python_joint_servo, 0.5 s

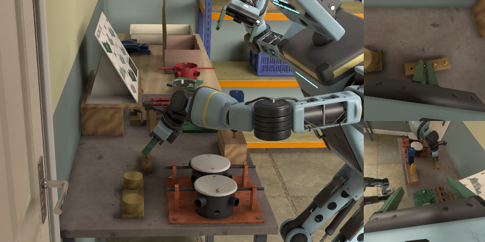R joints 65 80 23 134 -55 85 -24, 324 -281 1171, 45 62 -64, 89 -24 40, 110. L joints 118 14 -96 77 -113 56 42, 677 -6 877, 51 -27 -82, -48 -88 -1, 8. Torso joints 364. Camera 950 1637 1630, -21 -91 -37, -98 22 2
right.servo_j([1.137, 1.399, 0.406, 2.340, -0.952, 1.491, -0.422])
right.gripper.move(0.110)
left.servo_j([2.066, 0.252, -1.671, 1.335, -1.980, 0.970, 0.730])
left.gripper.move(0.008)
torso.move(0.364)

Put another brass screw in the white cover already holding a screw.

right.servo_j([1.137, 1.400, 0.405, 2.341, -0.951, 1.489, -0.421])
left.servo_j([2.138, 0.377, -1.649, 1.516, -1.972, 1.064, 0.825])
left.gripper.move(0.000)
